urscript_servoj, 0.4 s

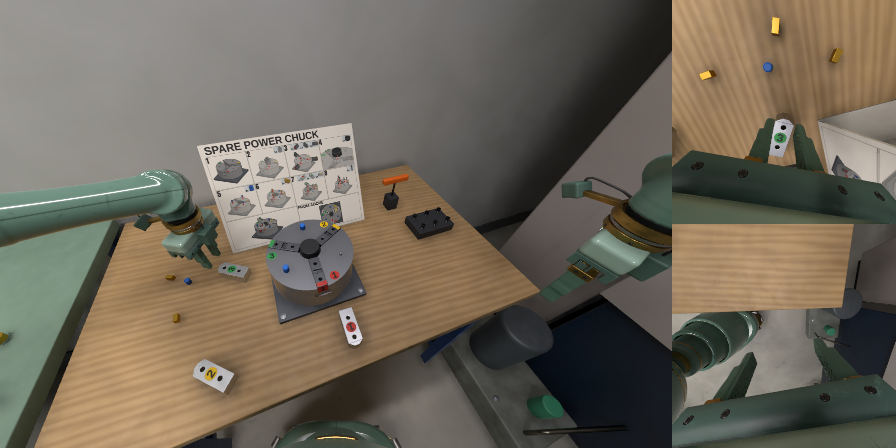R joints 116 87 -104 128 -124 114 -28, 350 -384 197, 0 0 -100, 52 -86 0, 80. L joints 95 58 -105 101 111 -88 -30, 476 318 73, -1 -1 -100, 99 -17 0, 28. Torso joints 321. Base. Camera 153 1 537, 69 1 -72, 1 -100 0
servoj([2.0251, 1.5153, -1.8083, 2.2320, -2.1577, 1.9863, -0.4806]) # right
rq_move(70) # right
servoj([1.6592, 1.0069, -1.8248, 1.7611, 1.9455, -1.5330, -0.5238]) # left
rq_move(191) # left
set_torso([0.321])
set_base([0.000, 0.000, 0.0000])

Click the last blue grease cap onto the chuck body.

servoj([2.0249, 1.5147, -1.8085, 2.2314, -2.1585, 1.9868, -0.4809]) # right
servoj([1.5779, 1.1742, -1.8095, 1.7414, 1.8857, -1.4639, -0.7253]) # left
set_base([0.000, 0.000, -0.0004])
